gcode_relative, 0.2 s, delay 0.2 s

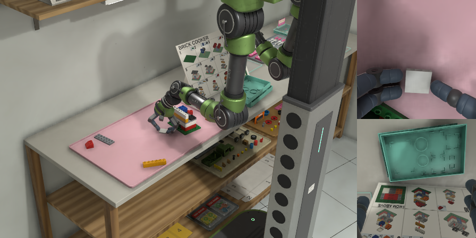R 463 -400 997, 0 0 -100, -9 100 0, 126, tips 0 -75 146, 12 74 147, -12 74 147. L 488 169 787, 3 2 -100, 88 48 3, 33, tips 0 26 130, 12 -24 131, -12 -24 131. Base. Camera -833 1528 2034, 57 -63 -53, -74 -68 1

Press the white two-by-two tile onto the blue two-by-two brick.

T2 G91 G1 X0.0 Y0.0 Z0.0 A0.0 B0.0 C0.0 S23.8
T2 M100 (thumb) 0.0 -5.2 -0.1
T2 M100 (index) 0.0 4.8 -0.3
T2 M100 (middle) 0.0 4.8 -0.3
